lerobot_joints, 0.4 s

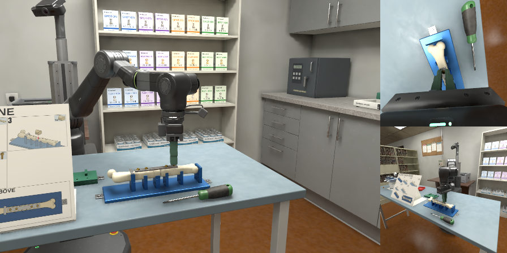R joints -31 62 28 0 89 135, 710 313 937, 0 0 -100, 97 -24 0, 8. Torso joints 392. Base. Camera 1522 51 1227, -91 35 -21, 36 93 1
{"j1.pos": -30.8, "j2.pos": 62.2, "j3.pos": 28.4, "j4.pos": 0.3, "j5.pos": 89.3, "j6.pos": 134.7, "grip.pos": 7, "t1.pos": 391.6, "forward.pos": 0.0, "left.pos": 0.0, "turn_left.pos": 0.0}

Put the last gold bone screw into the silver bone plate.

{"j1.pos": -30.8, "j2.pos": 62.3, "j3.pos": 28.6, "j4.pos": 0.1, "j5.pos": 89.0, "j6.pos": 167.4, "grip.pos": 20, "t1.pos": 391.4, "forward.pos": 0.1, "left.pos": 0.2, "turn_left.pos": 0.0}
